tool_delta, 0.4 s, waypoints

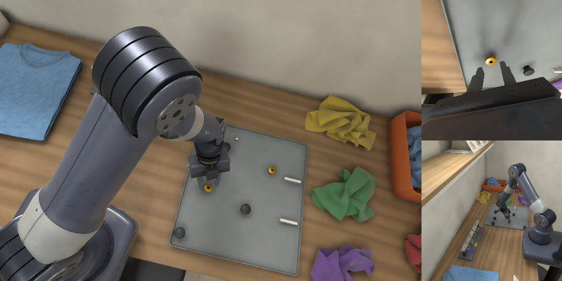R 76 761 167, 9 91 -40, 98 0 22, 39. Base. Camera 812, 10 92 38, 99 -11 0

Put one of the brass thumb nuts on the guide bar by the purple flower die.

R486500470500510501500 B500500500
